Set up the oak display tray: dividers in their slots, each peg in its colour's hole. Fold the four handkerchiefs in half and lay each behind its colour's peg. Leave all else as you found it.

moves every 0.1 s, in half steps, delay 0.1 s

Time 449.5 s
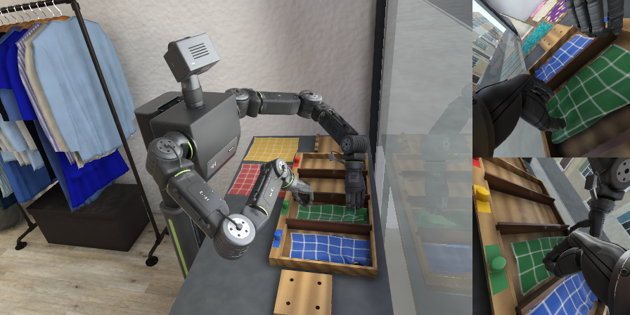C529 R530686486499600500594501533000t512538603i519543606m503541605r489542602l477544592e475646410 L572690483501600505527495596046t513489604i517431605m503431605r489431602l477430592e554628570

L500508497t500497500i500502500m500501500r500503500l500503500
L501510498504500498500t500501500m500501500l500504500
Rt500500501 L501512498506500499500t500496500i500505500m500505500r500504500
Rt500500501 L500512500507500497500r500505500l500503500
Rt500501500m500500499 L500512500507500497500t500496500i500505500m500505500r500505500l500503500
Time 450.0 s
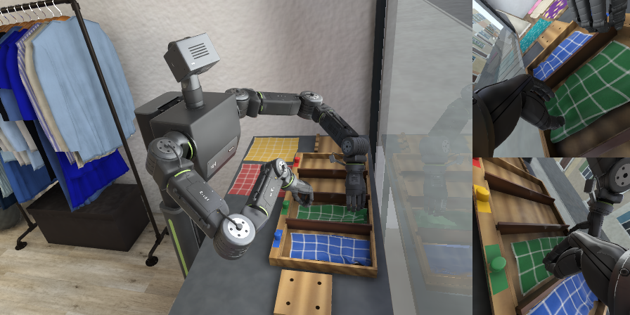C529 R530686486499600500594501533000t512538602i519543606m503541605r489542602l477544592e475646410 L573692483502600508527491596036t513485605i517437605m504436605r489437602l477434592e554629568

L502512501507500497500t500496500i500505500m500505500r500505500l500506500
L502512501507500497500t500496500i500505500m500505500r500505500l500503500
Rm500499500 L503514500508500499500t500493500i500505500m500505500r500505500l500506500e504494484
L503516500510500497500t500495500i500505500m500505500r500505500e504494484
L502516501510500497500t500493500i500505500m500505500r500505500l500505500
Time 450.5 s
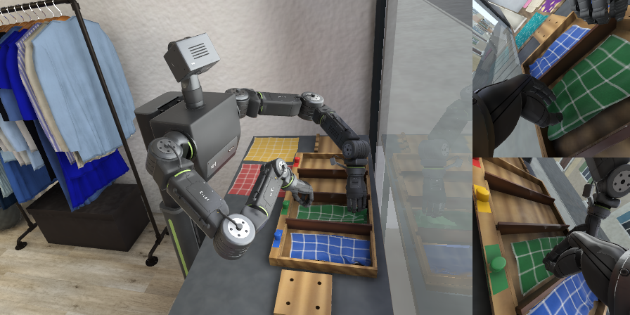C529 R530686486499600500594501533000t512538602i519543606m503541605r489542602l477544592e475646410 L574695483503599513527486595021t513478605i517444605m504444605r489444602l477442592e555628565

L502516501510500497500t500496500i500505500m500505500r500505500l500506500
L502516501508500496500t500496500i500505500m500505500r500505500l500506500
L502518501508500496500t500495500i500505500m500505500r500504500l500506499
L500518503510500497500i500505500m500506500r500505500l500507499
L499518504510500497500t500495500i500506500m500506500r500505500l500506500
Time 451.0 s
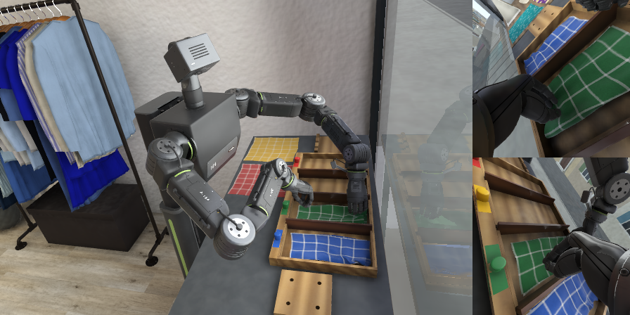C529 R530686486499600500594501533000t512538602i519543606m503541605r489542602l477544592e475646410 L574699484505598519526480594006t513471605i517452606m504452606r489452602l476451592e555629563

L501516506510500497500t500495500i500506500m500506500r500506500l501505500
L500514507507500497500t500495500i500505500m500505500
L500510510507500497500t500498499i500503499m500501499
L501508513t500493498i500505498m500502499
L502506514t501489497i500506498m500503499
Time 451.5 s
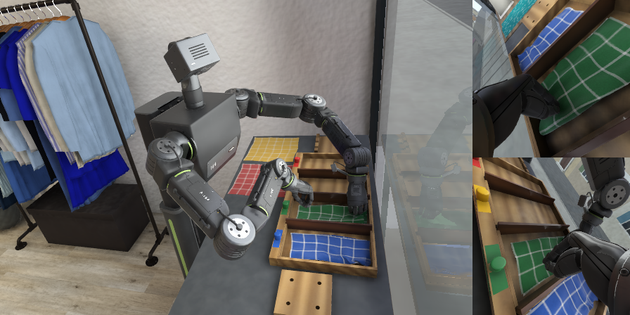C529 R530686486499600500594501533000t512538602i519543606m503541605r489542602l477544592e475646410 L575702486507597525526475593000t513467605i517459605m504458605r489458602l477456592e555629561

L503506517t501493498i500503499m500502500r500504500l500503500
L503506517t502488496i499506498m500503499l500504500
L503504517t502484493i499509496m500505498
L501502516
L501500516
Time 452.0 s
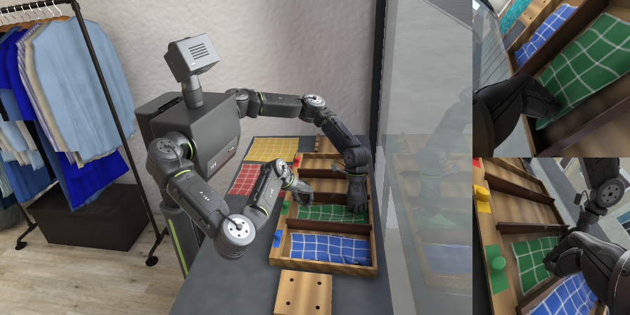C529 R530686486499600500594501533000t512538602i519543606m503541605r489542602l477544592e475646410 L576703489507597525526474593000t512463604i519459605m503460605r489461602l477460592e555630564

L502500514
L501500513m501503498
L502500511t502487495
L500500510
L501500508
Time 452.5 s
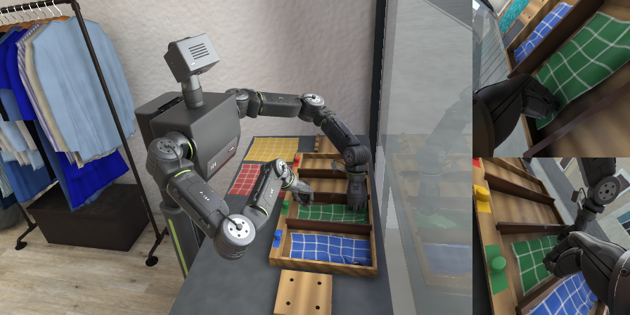C529 R530686486499600500594501533000t512538602i519543606m503541605r489542602l477544592e475646410 L577703491507597525526474593000t512462604i519459605m503460605r489462602l477460592e555630566

L500500507
hold
hold
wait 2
L497490500
L497482500
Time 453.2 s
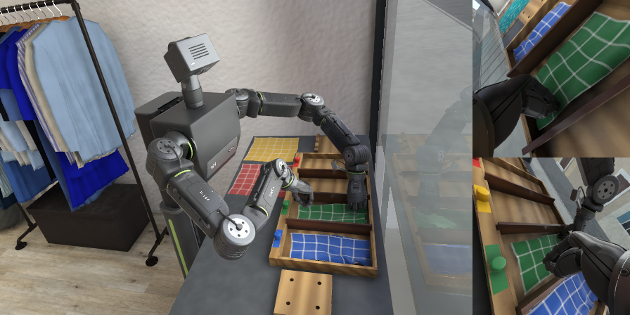C529 R530686486499600500594501533000t512538602i519543606m503541605r489542602l477544592e475646410 L577703492507597525526474593000t512462604i519459605m503460605r489462602l477460592e554629566

L498472499497500500500
L497466498496500502500
L494462495493500503500
Rt499500500 L490460493490500503500
L485460489488500503500
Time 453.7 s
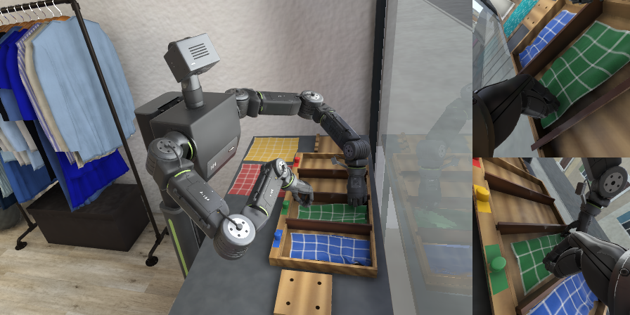C529 R530686486499600500594501533000t512538602i519543606m503541605r489542602l477544592e475646410 L576697492506597522526477594000t512462604i519458605m503460605r489462602l477460592e554627569

L482460487485500504500t502489495i498507497m500502498r500496500l500496500
Rt500500499 L479464485486500505500
L477466484488500503500t502488495
L477470484489500502500t502491496i498507497m501502499
L479476485490500503500t501498500i498503499m500501500
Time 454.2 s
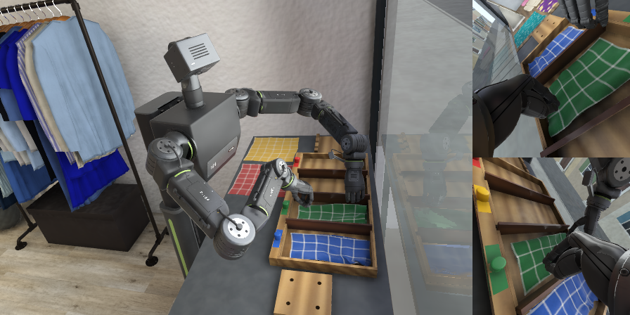C529 R530686486499600500594501533000t512537602i519543606m503541605r489542602l477544592e475646410 L573690489504599513526487596000t512462603i519457606m503459605r489458602l477456592e554626572

L485484489t500499499i499503499
Rt500501501 Lm500501500
hold
Rt500501500
hold
hold
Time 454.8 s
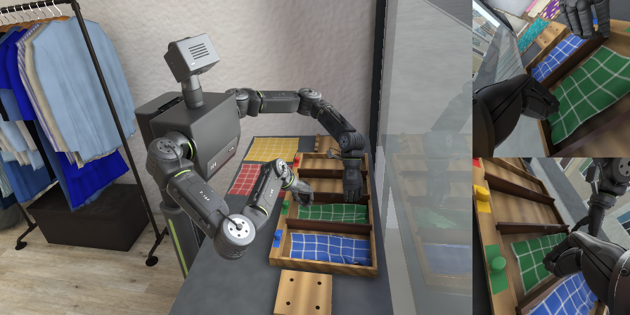C529 R530686486499600500594501533000t512538602i519543606m503541605r489542602l477544592e475646410 L571688487503599510527489596000t512464604i519457606m503459605r489458602l477456592e554626572

R495490486501498498500t500499500i500499500m500501500r500501500 L494486501498500499500t500497499i499502499m500500499e502492501
R494480471501496498500t499496500i501502500m500503500r500503500l500502500 L489474502496500499500t501500500i499500500m500498500r500498500l500498500e501484508
R494468456500494500500t499491501i500507501m500507500r500507500l499506500 L485462504494500501500t500507501i500491501m500492501r500493500l500494500
R494464446500492500500t499493502i501506501m500505501r500505500l500505500 L479456505494500501500t500504501i500496500m500495501r500496500l500496500
R496464438500492500500t500491501i500511501m500508500r500507500l500505500 L475454507493500503500t500508501i500491500m500492500r500492500l500493500
R496466433500490500500t501497501i500507500m500503500r500503500l501504500 L473456507493502503500t500502500i499499499m500498499r500498500l500497500
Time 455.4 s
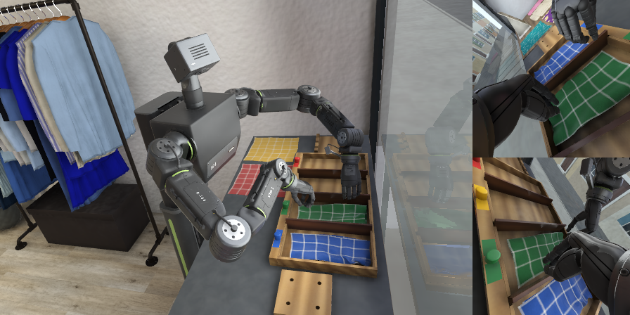C529 R530681479500600500593500536004t511530603i519545606m503547605r489548602l476549592e471641403 L569683488503600507527492596004t512469604i518452606m503453606r489453602l477451592e553623576

R499472426500488500500t501494501i499509500m500506500r500506500l500506500e457454450 L467464508493502503500t500506500i499495500m500494500r500494500l500493500
R500482421500488500500t501499500i499503498m500502500r500502500l500503500 L461474509493506503500t500501500i500500499m500498500r500499500l500498500
R504490412500486500500t501495500i499506499m500505500r500505500l500506500 L449482505494510501500t500507500i500494500m500493500r500493500l500494500
R507494404500484500500t501499500i500502499m500502500r500502500l500502500 L437488502496514502500t500502500i500498500m500498500r500498500l500499500
R510496397500482500500t501496501i500505500m500505500r500505500l500506500 L421492493496518502500t500507500i500493500m500494500r500494500l500494500
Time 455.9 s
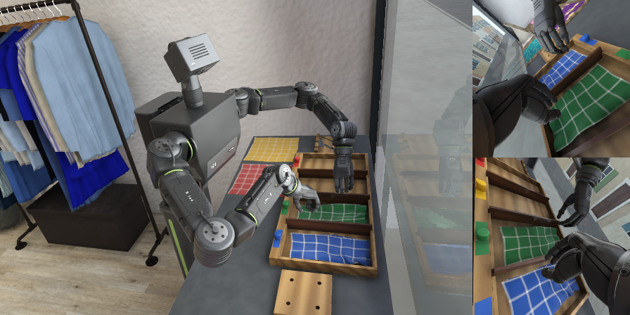C529 R530677464500600500590500544018t512524604i518555606m503554605r489555602l477556592e461634394 L562677489502600503530497595017t512475605i518446605m503445605r489445602l477444592e552621580

R516498393500480500500i500502500r500503500l500503500 L412494486498518503500t500502500i500498500m500499500r500498500l500498500
R520498394500480500500t500495500i500505500m500505500r500505500l500505500 L406496479498520503500t500507500i500494500m500494500r501493500l500493500
R521498399498480499500t500498500i500501500m500502500r500502500l500501500 L407496472499520502500t501502500i500499500m500498500r501498500l500498500
R521498409497482498500t500496500i500504500m500504500r500504500l500504500 L411498466497522500500t501506500i500494500m500493500r500494500l500494500
R523498420496484495500t500498500i500502500m500502500r500502500l500502500 L419498461497522500500t500501500i500499500m500499500r500499500l500499500
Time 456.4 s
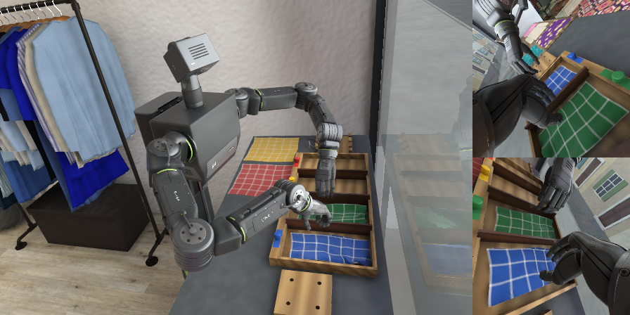C529 R534677443500600500583500556028t512519605i518559606m503559605r489560602l477561592e453628389 L545676485501600501542499591029t513481605i518440605m503440605r490439602l477438592e553623578

R521500429495486494500t500496500i500504500m500503500r500503500l500504500 L424500455499522502500t500506500i500494500m500494500r500494500l500494500e517508446
R521502436493488493500t500498500i500501500l500502500 L427502450499520502500t500502500i500498500m500499500r500499500l500498500e518508434
R519506442492490494500t500497500i500503500m500503500r500503500l500503500 L432506444499520502500t500507500i500493500m500494500r500494500l501495500
R519508447490492493500i500502500r500502500 L434510438499520502500t500502500i500499500m500499500r500499500l500499500
R518510454490492493500t500498500i500503500m501502500r500502500l500502500 L438510433499520502500t500506500i500494500m500494500r500494500l500494500
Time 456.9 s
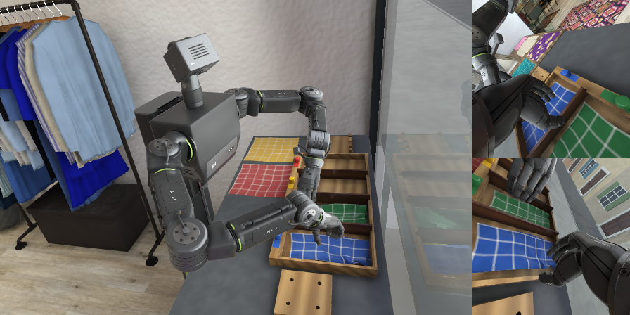C529 R539678429504600496578500563036t512515605i518564606m503564605r489564602l476566592e452627388 L531677475500600500555500584042t513488605i518433606m503434605r490433602l477431592e556625565

R518510458491492491500t500498500r500502500 L440512430500518500500t500502500i500499500m500498500r500498500l500498500
R516510465493492493500t500498500m500502500l500502500 L445514429498518499500t500506500i500494500m500494500r500494500l500495500
R517510470493492493500t500498500i500502500r500502500 L448514428498516499500t500502500i500498500m500498500r500498500l500498500
R515512476492492494500 L452514430497516500500t500504500i500496500m500496500r500496500l500497500
R516510482492494494500t500498500m500501500r500502500l501502500 L458514432497514500500t500503500m500497500l500498499e489514416
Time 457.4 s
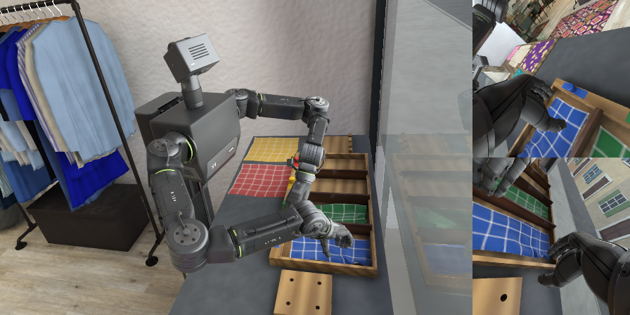C529 R543680421509599492574499567041t512512605i518566606m503566605r489567602l476568592e452628389 L520680461500600500565500576052t512493605i518428606m503428605r490428603l477426592e556629546

R514510488494494495500m500501500 L464512437499514502500i500497500e487510422
R511508491494494495500 L470510446500512500500
R506506495 L478506462
L487504481498504499500
hold
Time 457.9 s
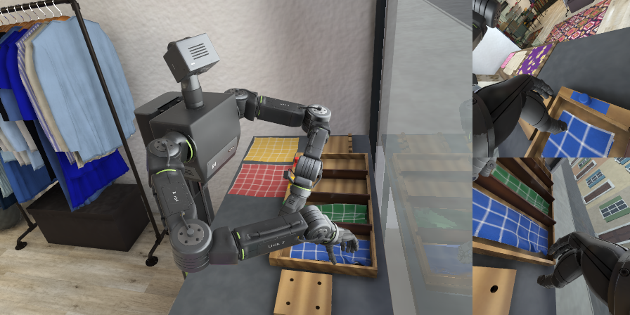C529 R546682418512599488571500570044t512511605i518567606m503567605r489568602l477570592e454629389 L513682450499600500571500570058t512496605i518425606m503426605r490426603l477427592e554631534

hold
hold
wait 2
R499498504 L500498503
hold
hold
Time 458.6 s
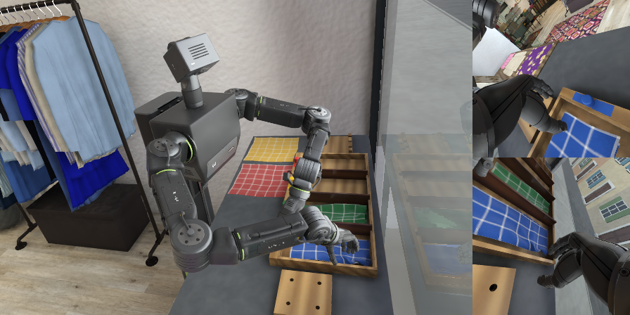C529 R546682418512598488571500570044t512511605i518567606m503567605r489568602l477570592e454629389 L513682449500600500571500570058t512496605i518425606m503426605r490426603l477427592e554631534

L500498503
hold
hold
B498501502
B493505507
B485511513
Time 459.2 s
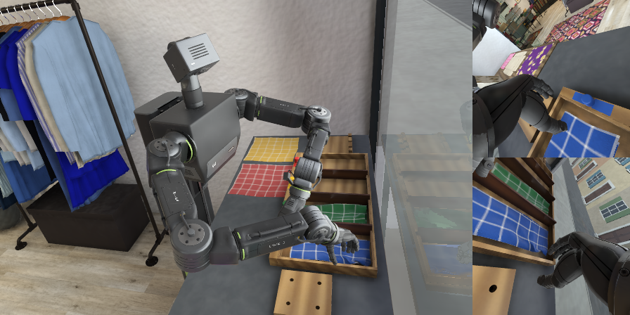C529 R546682419512598488571500571044t512511605i518567606m503567605r489568602l477570592e454629391 L514682450500600500571500570058t512496605i518425606m503426605r490426603l477427592e553631537

R497494508 B476517521
B468522528
B461526534
B455530539
B450533544
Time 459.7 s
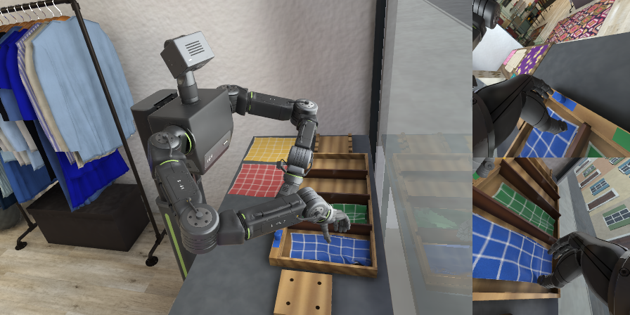C529 R546682447514598489563500577044t512511605i518567606m503567605r489568602l477570592e457629412 L511682475500600500564500577058t512496605i518425606m503426605r490426603l477427592e540631568

B446535547
B443536549
B442537551
B442538551
B443537550
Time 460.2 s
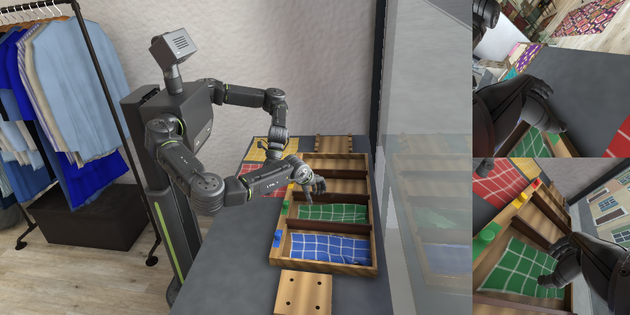C529 R539682498515598492548500587044t512511605i518567606m503567605r489568602l477570592e458629448 L499682519500600500549500587058t512496605i518425606m503426605r490426603l477427592e511631617

B446536547
B450533544
B454530540
B460526535
B467522529
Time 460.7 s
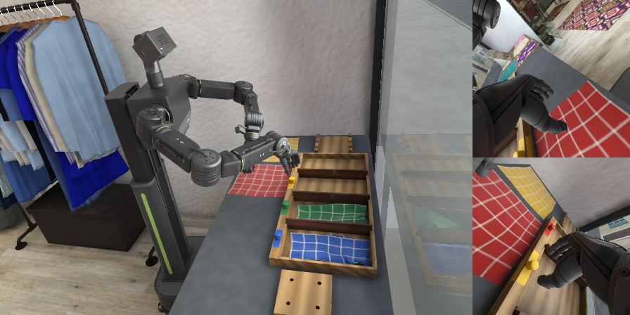C529 R524682543516598494533500594044t512511605i518567606m503567605r489568602l477570592e453629479 L482682557500600499534501594058t512496605i518425606m503426605r490426603l477427592e479631654

B475517523
B483512516
B491506508
hold
hold
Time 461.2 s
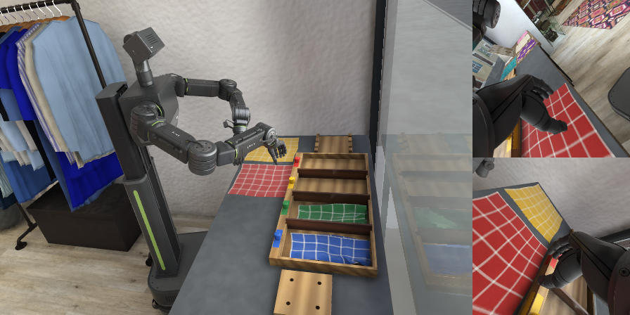C529 R517682559517598495527500596044t512511605i518567606m503567605r489568602l477570592e451629489 L474682571500600499528501596058t512496605i518425606m503426605r490426603l477427592e468631664

hold
hold
hold
hold
hold
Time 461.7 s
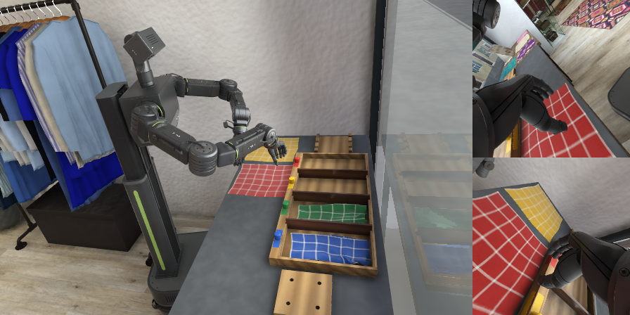C529 R517682559517598495527500596044t512511605i518567606m503567605r489568602l477570592e451629489 L474682570500600500528500596058t512496605i518425606m503426605r490426603l477427592e468631664

L499502502
R497506500 L497512500
R496514502 L499524502
R496524502 L499540502
R499532502 L499550502
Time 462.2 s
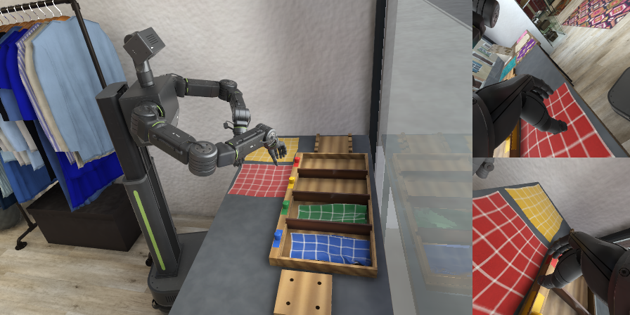C529 R517683559517598495528500596044t512511605i518567606m503567605r489568602l477570592e451630489 L474684570500600500528500596058t512496605i518425606m503426605r490426603l477427592e467633664

R499536502 L499558502
R499538502 L499562502500498500500
R499538502 L500564500
R499536502500498500500 L499562502
R499532502 L497556500
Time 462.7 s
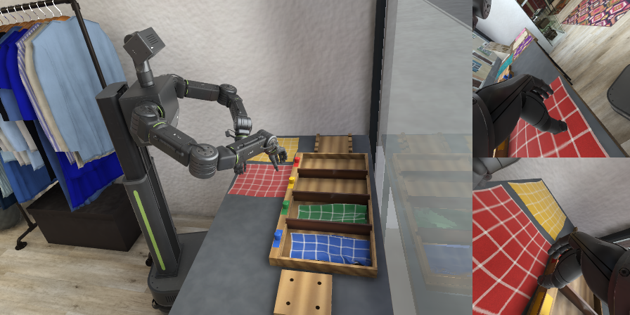C529 R517691559517599495527500596044t512511605i518567606m503567605r489568602l477570592e451634490 L474696570499600500527500596058t512496605i518425606m503426605r490426603l477427592e465639662

R497526500 L499546502
R497518500 L499534502
L499522502
L497514500
L497510500
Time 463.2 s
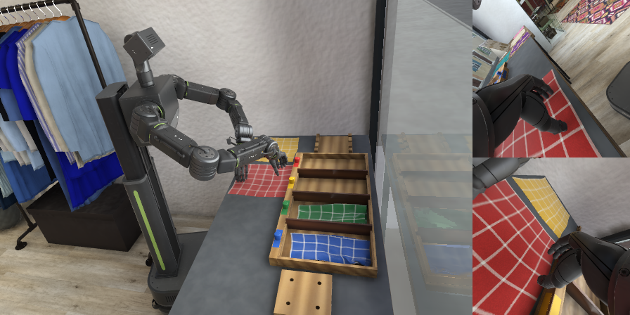C529 R517695559517599495527500596044t512511605i518567606m503567605r489568602l477570592e451635491 L474704570500600500527500596058t512496605i518425606m503426605r490426603l477427592e464643661

L497508500
L499506502
hold
hold
hold
Lt500496500i500503500m500505500r500504500l500503500
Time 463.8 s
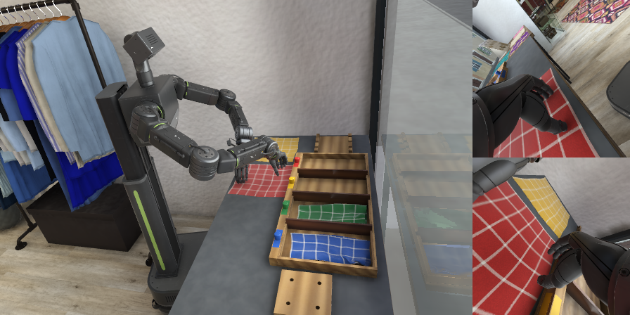C529 R517695559517599495527500596044t512511605i518567606m503567605r489568602l477570592e451635491 L474706570500600499527501596058t513496605i518425606m503426605r490426603l477427592e463643661

Ll500503500
Li500503500r500504500l500501499
Lt500496500i500504500m500505500r500505500l499498498
Lm500505500r500505500
Lt500499500i500504500m500505500r500505500
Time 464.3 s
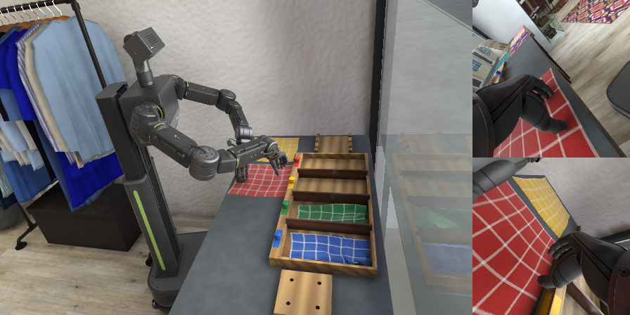C529 R517695559517599495527500596044t512511605i518567606m503567605r489568602l477570592e451635491 L474706570500600499527501596053t513495605i518429606m503429605r490433603l477431592e464643661

Lt500501500i500504500m500505500r500505500l500503499
Li500504500m500505500r500506500l500506500
Li500504500m500505500r500506500l500506500
Li500504500m500505500r500506500l500506500
Li500505500m500505500r500506500l500506500
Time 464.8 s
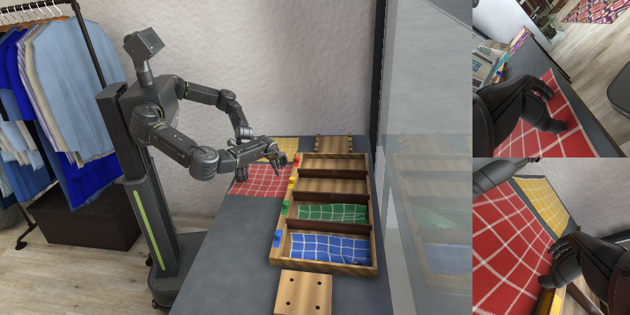C529 R517695558517599496527500596044t512511605i518567606m503567605r489568602l477570592e451635491 L474706570500600499527501596051t513496605i518432606m503432606r490442603l477438591e463644661

Li500505500m500505500r500506500l500506500
Li500505500m500506500r500506500l500505500
Li500506500m500501500r500506500l500505500
Li500506500r500506499l500505500
Li500507500r500506499l500505500
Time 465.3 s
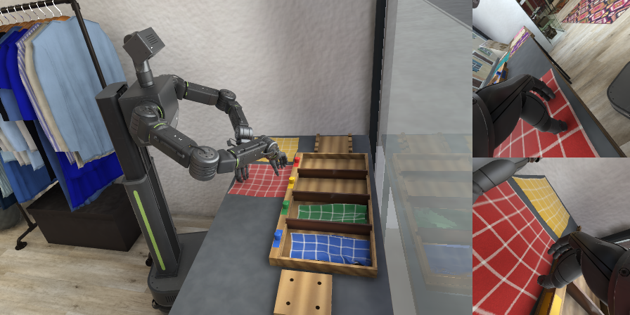C529 R517695558517599496527500596044t512511605i518567606m503567605r489568602l477570592e451635491 L474706570500600499527501596049t513496605i518436606m503432606r490451602l477446591e463644661

Lr500506500l500504500
Lt500497500i500505499m500502500r500491500l500493500
Lt500491500i500508498m500503499r500488500l500493500
Lt500497500i500505499r500499500l500503500
Lt500494500i500502500m500505500l500505500
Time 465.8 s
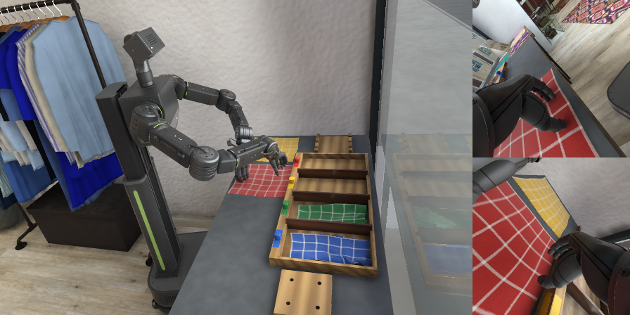C529 R517695559517599496527500596044t512511605i518567606m503567605r489568602l477570592e451635491 L474706570500600499527501596041t513492605i518440605m503436605r489446602l476444592e463644661

Lt500492500l501505500
Lm500505500r500506500l501505500
Lt500493500m500505500r500506500l500505500
L497504500t500492500m500505500r500506500l500505500
Lt500491499m500505500r500506499l500505500
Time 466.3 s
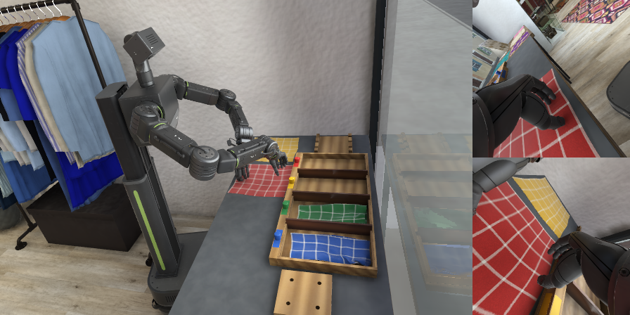C529 R517695559517599495527500596044t512511605i518567606m503567605r489568602l477570592e451635491 L474706570500600499527501596034t513487605i518439606m503443605r489457603l477453592e464643661

Lt500495499m500505500r500505499l500505500
Lm500505500r500503500l500505500
Lm500505500l500504500
Lm500505500
Lm500505500
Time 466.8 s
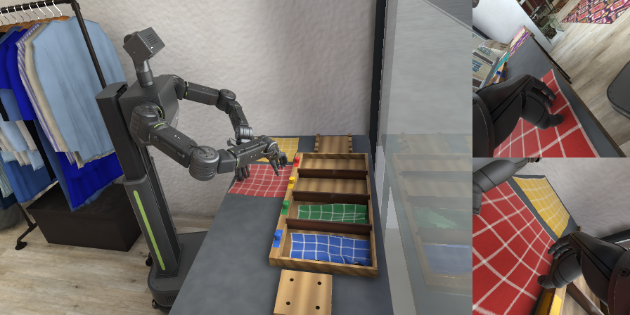C529 R517695559517599495527500596044t512511605i518567606m503567605r489568602l477570592e451635491 L474706570500600499527501596025t513482604i518440606m503450606r489462602l476460592e464644661

Lm500506500
Lt500494500i500503499m500502499r500490500l500493500
Lt501489499i500506499m501503499r500491500l500491500
Lt501488498i500507499m501503498r500494500l500493500
Lt500495500i500503500m500501500r500505500l500505500
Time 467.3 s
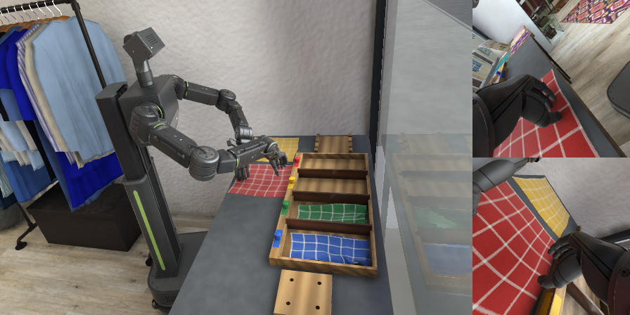C529 R517695558517599496527500596044t512511605i518567606m503567605r489568602l477570592e451635491 L474706570500600499527501596012t513473603i518445605m504452605r489453602l476452592e463644661

Lt499498501i500503500r500506500l500505500
Lt499499501r500506500l501506500
Lt500497500i500504500m500499500r500504500
Lt500496500i500505500
Lt500496500i500502500
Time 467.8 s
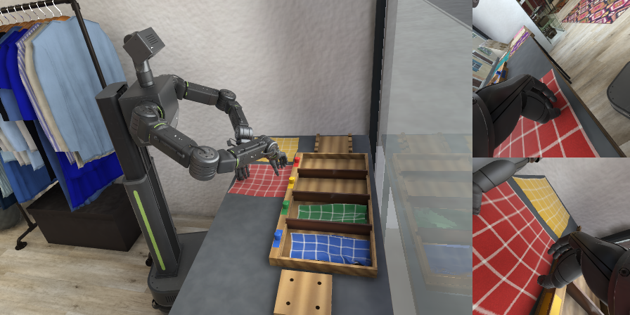C529 R517695559517599496527500596044t512511605i518567606m503567605r489568602l477570592e451635491 L474706570500600499527501596008t513469604i518446606m503452605r489461603l477459592e463644661

Lt500496500i500500499
Lt500496500
Lt500496500
Lt500496500i500499500
Lt500496500
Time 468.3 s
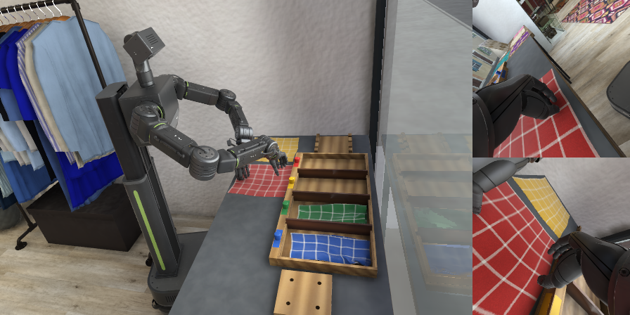C529 R517695559517599495527500596044t512511605i518567606m503567605r489568602l477570592e451635491 L474706570500600499527501596003t513465605i518446605m503452605r489462603l477460592e463643661

Lt500495500
Lr500495500l500498500
Lt500493497i500503499m500502499r500492500l500493500
Lt501488496i500506499m500504499r500495500l500494500
hold
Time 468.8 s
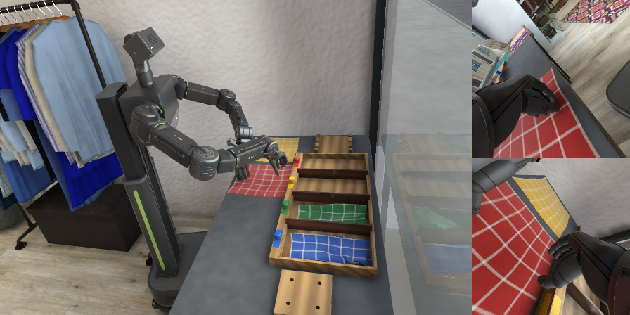C529 R517695559517599495527500596044t512511605i518567606m503567605r489568602l477570592e451635491 L474706570500600500527500596000t513461604i518448604m503454604r489456602l477455592e464643661

Ll500499500
hold
Li500502499m500503499l500501500
hold
Li500502500
hold
L497500500t500492497r500501500
Li500502499l500501500
L497498500
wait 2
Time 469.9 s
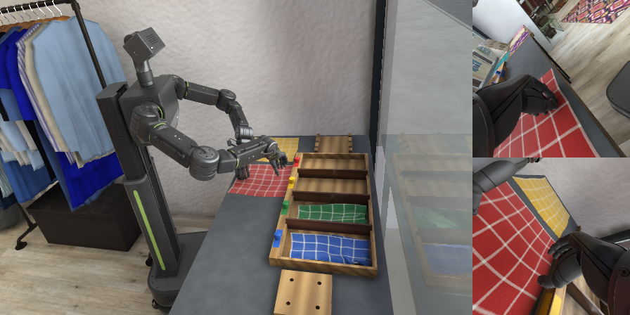C529 R517695559517599495527500596044t512511605i518567606m503567605r489568602l477570592e451635491 L474706570500600500527500596000t513457604i518449604m503456604r489457602l477455592e463643661

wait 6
L499494502t501491495i499506498m501503499e504492501
L499490502497500500500t501489494i499507498m501504499
L498490503t500501499i499500500m500496501r500492501l499493502
L498492503t500522503i500486502m500482502r500480501l498482502
Lt500534502i500480501m500472501r500472500l499473500
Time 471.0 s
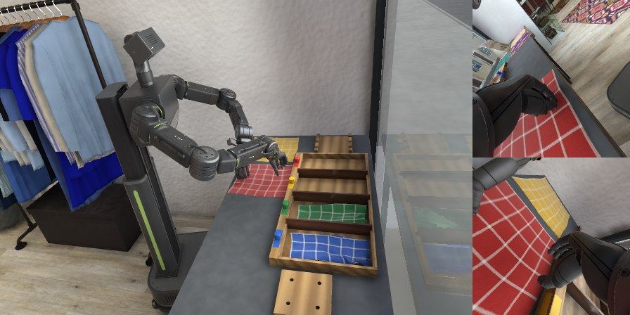C529 R517695559517599495527500596044t512511605i518567606m503567605r489568602l477570592e451635491 L474705570500600499527501596000t513458603i517448605m503454605r489452603l476451594e464642662

Lt499534501i500480500m500479500r501480499l501477498
Li500488499m500486499
Lr500494499l502494498
hold
hold
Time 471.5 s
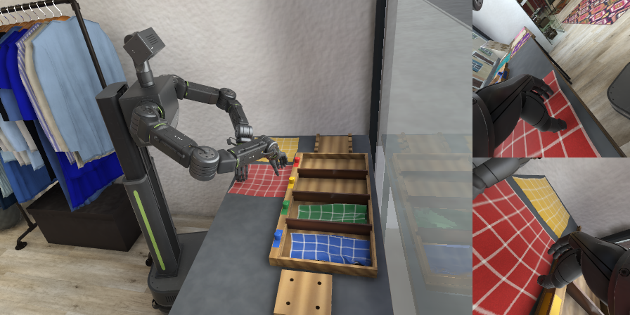C529 R517695559517599495527500596044t512511605i518567606m503567605r489568602l477570592e451635491 L474704570499600498527502596056t512495605i518426605m503426606r489426602l476424591e464642662

hold
hold
L497502500
L497506500
L497508500
L499508502
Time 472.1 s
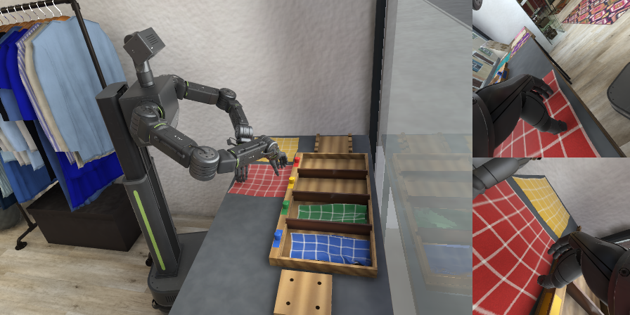C529 R517695559517599495527500596044t512511605i518567606m503567605r489568602l477570592e451635491 L474705570499600499527502596058t512496605i518425605m503425606r489425602l477423591e464643662

L499506502
L499506502
hold
L497504500
Lt500501500
hold
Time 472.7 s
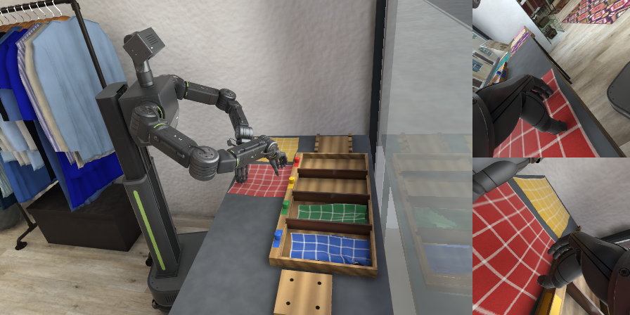C529 R517695559517599495527500596044t512511605i518567606m503567605r489568602l477570592e451635491 L474706570500600499527501596058t512496604i518425605m503426605r489425602l477423591e464643661

Lt501500500
hold
Lm500499500
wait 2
Lt500494500i500507500m500506500r500506500l500506501
Lt500489500i500511500m500511500r500511500
Lt500494500i500502500m500501500r500506500l500505500
Lt501488500i500502500m500503500r500504500l500504500
Lt501486499i500503500m500503499r500502500l500504500
